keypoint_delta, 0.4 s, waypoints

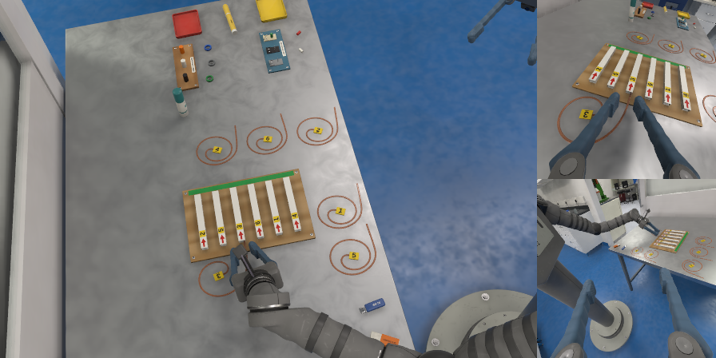R 432 1040 966, -52 43 -74, -80 6 60, 124. L -157 1292 610, -27 58 76, 94 0 34, 28. Camera 1326, -7 85 53, 100 8 0

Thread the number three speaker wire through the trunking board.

R500500500 L494501481521494505518495515
